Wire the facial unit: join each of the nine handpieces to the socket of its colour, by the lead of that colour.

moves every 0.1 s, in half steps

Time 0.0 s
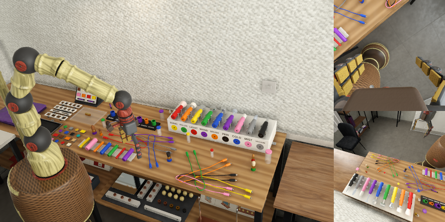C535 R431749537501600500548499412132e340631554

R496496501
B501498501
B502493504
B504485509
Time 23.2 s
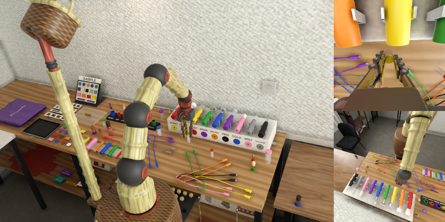C535 R498813637500600500589500454022e467672567

hold
hold
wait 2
R501474497
R502448495
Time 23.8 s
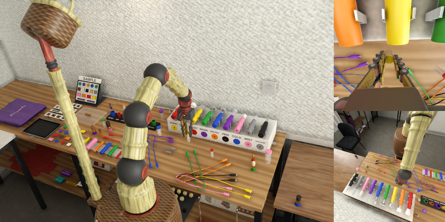C535 R498810638500600500589500454021e467671567

R511412489
R522400479
R553412458
R579444433
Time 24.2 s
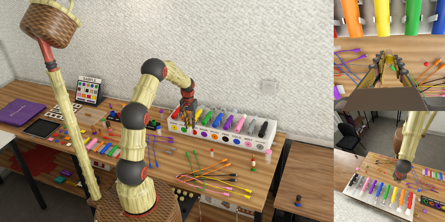C535 R505793631501600500589500454021e467661558

R598476420
R603490418
R603498416
R601498417
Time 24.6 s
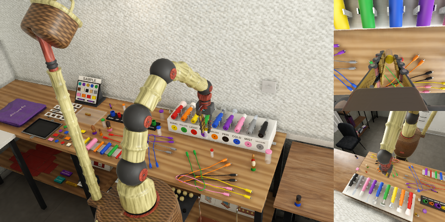C535 R527791614500600500589500454021e476658548

R601498417
R601498417
R601498417
R601498417
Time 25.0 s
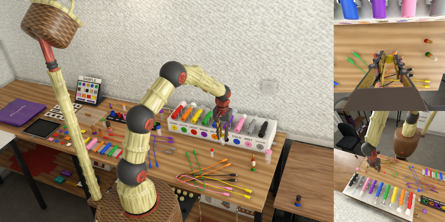C535 R548791597500600500589500454021e486658541

R601496417
R602496418
R600498419
R599498417
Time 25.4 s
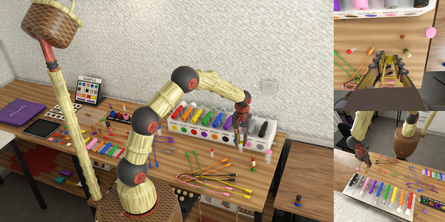C535 R569791579500600500589500454021e497661533

R599498417
R600496419
R598498420
R598498420501500497500
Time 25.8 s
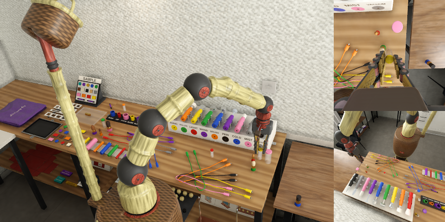C535 R591791562500600500589500454021e508666526

R597496418
R597496418
R598496420
R598498420
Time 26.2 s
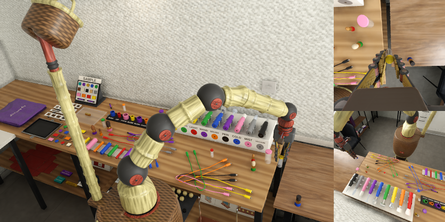C535 R612791545500600500589500454021e520675518

R598502420
R592514422
R574548435
R551582455499500498500
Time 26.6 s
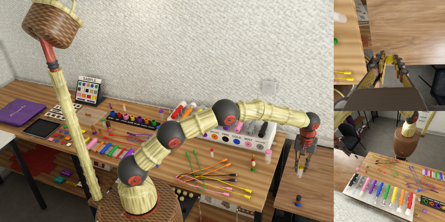C535 R630798530499600500589501454021e532689511

R524600480
R507596495
R494582502
R493568503
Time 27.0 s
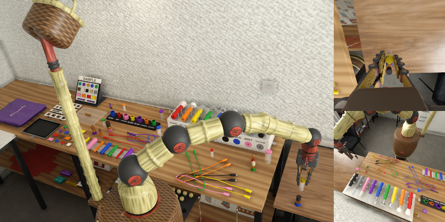C535 R632818528500600500589500454021e538704510

R494548502
R496534500
R498514501
hold
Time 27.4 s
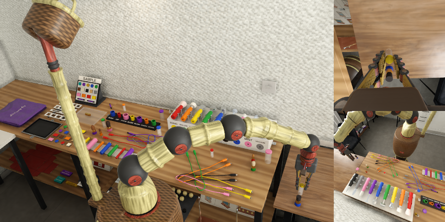C535 R632825528500600500589500454021e539709511

hold
hold
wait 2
R496496500
R493496498
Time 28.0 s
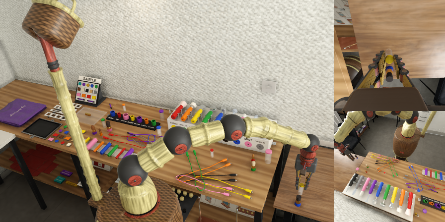C535 R632825528500600500589500454021e539709511

hold
R496494500
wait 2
R496496500
R496498501
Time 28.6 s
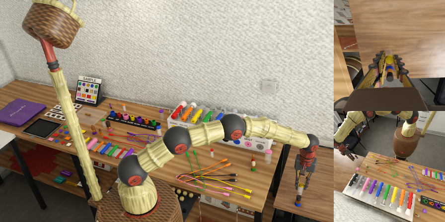C535 R632825528500600500589500454021e539708511

R496500501
R496502501
R497502499
R497502499
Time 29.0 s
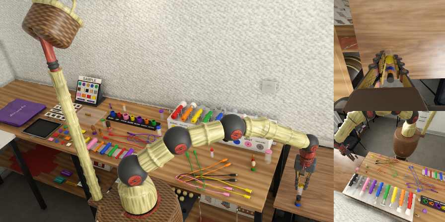C535 R632825529500600500589500454021e539709511

R497496499
hold
hold
hold
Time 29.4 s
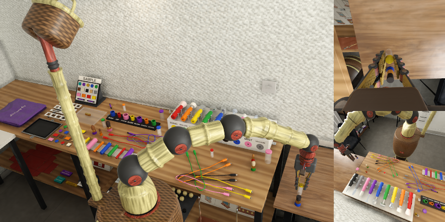C535 R632825529500600500589500454021e539709511

hold
hold
R495496498500500500513
hold
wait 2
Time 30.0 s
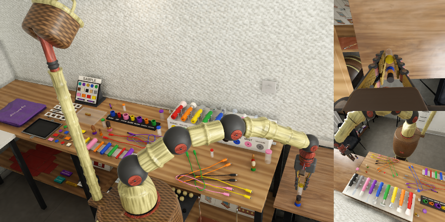C535 R631825529500600500589500454022e539709511

hold
hold
hold
hold
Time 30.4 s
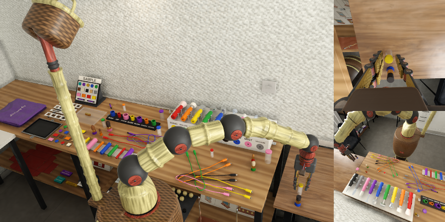C535 R631826529500600500589500454035e539709511

hold
hold
R498472501
R495444504
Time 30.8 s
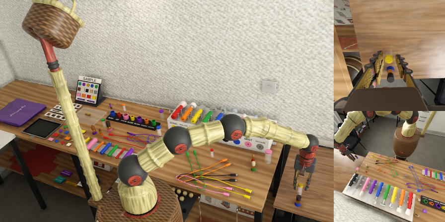C535 R631824529500600500589500454035e539708511

R482408513
R459392526
R434394547
R412416561
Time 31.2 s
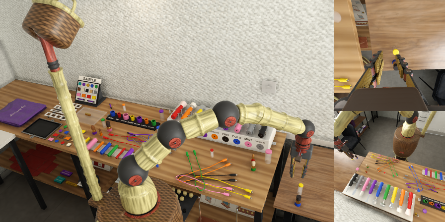C535 R624805534501600500589499454035e531690513

R397448573
R389472579
R385488580
R385492580
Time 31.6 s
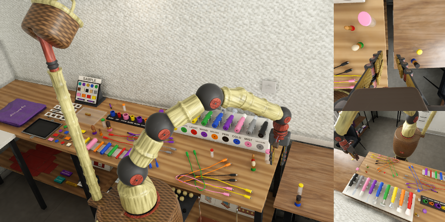C535 R602798551501600500589499454035e517674520

R385496580
R383496581
R385496580
R385496580
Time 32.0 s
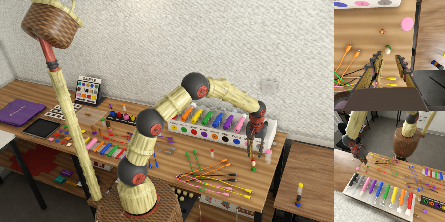C535 R579798568501600500589499454035e504665528

R384498578
R385496580
R385496580
R387496580501500502500
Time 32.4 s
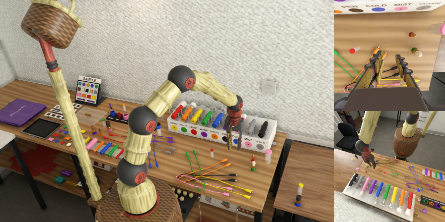C535 R555798585501600500589499454035e492660536

R389498579
R395498572
R415496558
R442496539
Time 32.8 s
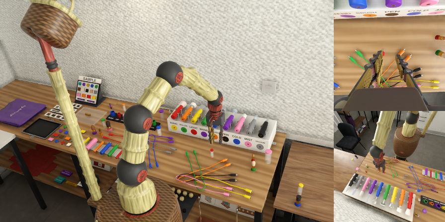C535 R534798600501600499589499454035e482658543

R471496520
hold
hold
hold
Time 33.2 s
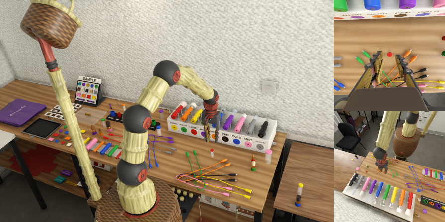C535 R531798603500600500589500454035e480658544

hold
hold
R502498499
hold
hold
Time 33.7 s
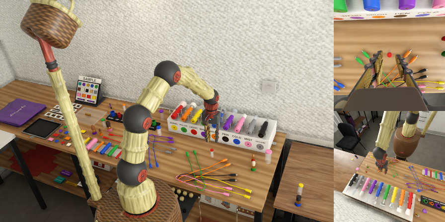C535 R531798603500600500589500454035e480658544

hold
R496512489
R491530482
R490548480
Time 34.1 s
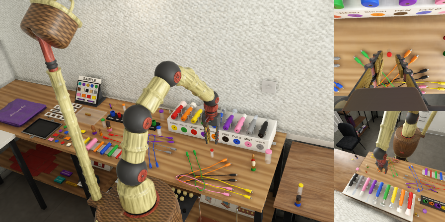C535 R530801602500600500589500454035e481659544

R492556484
R495556487
R498546494
R499532498
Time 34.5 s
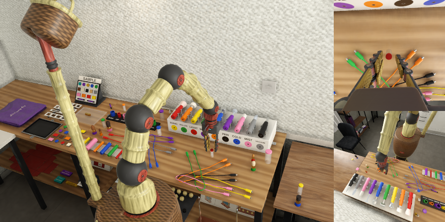C535 R529813600500600500589500454035e484665547

R497522497
R499510498
hold
hold
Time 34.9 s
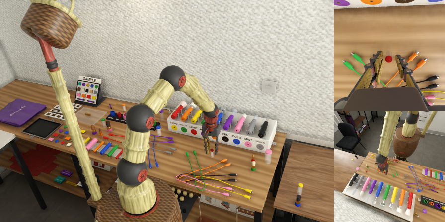C535 R529816600500600500589500454035e485667548

R499496498500500500480
hold
hold
hold
hold
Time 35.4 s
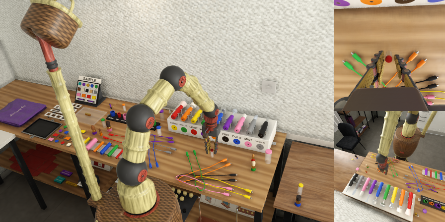C535 R529816600500600500589500454024e485667548

hold
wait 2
R497496499500500500496
hold
hold
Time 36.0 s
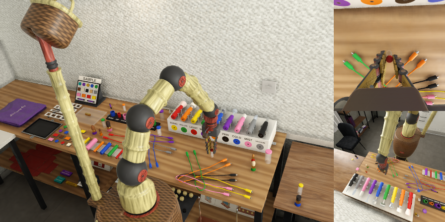C535 R529816600500600500589500454018e485667549

hold
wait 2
R501474497
R507452491
R530436467
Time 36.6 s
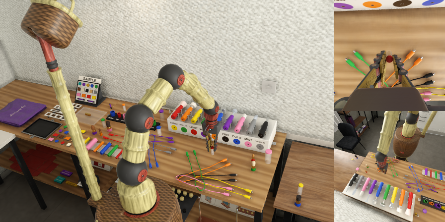C535 R531810599500600500589500454018e484664546

R557444437
R581464420
R592486409
R595498406
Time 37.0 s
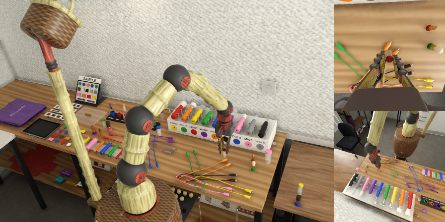C535 R547804581499600501589501454018e489660536

R595498406
R595498406
R593498407
R592498405
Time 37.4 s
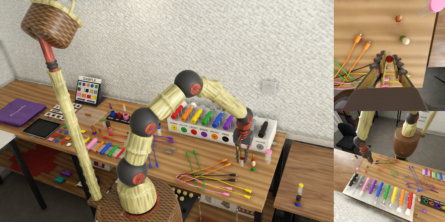C535 R567804562499600500589501454018e499662527

R593496407
R593498407499500498500
R593498407
R593498407
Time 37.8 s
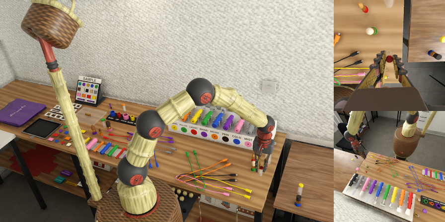C535 R587804542499600501589501454018e510667517

R593498407
R590510410
R584524417
R560554439
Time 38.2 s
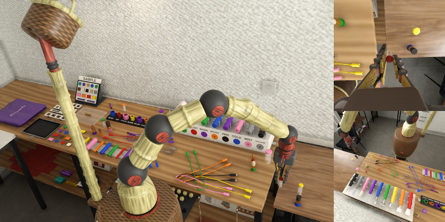C535 R606808524499600500589501454018e521676508

R535576463
R511582485
R501570497
R496552501
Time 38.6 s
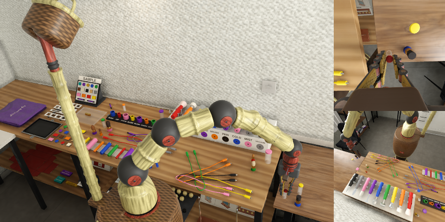C535 R609824520499600500589500454018e528688507

R496534501
R496514501
R496504500
hold
hold
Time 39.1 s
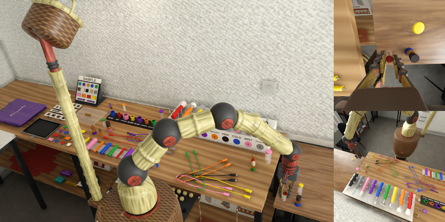C535 R609828520500600500589500454018e530691507

hold
hold
hold
R496494501
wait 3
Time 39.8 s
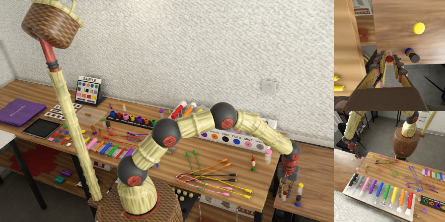C535 R609828521500600500589500454018e530691507

R497498499
R497500499
R496502500
R496504500
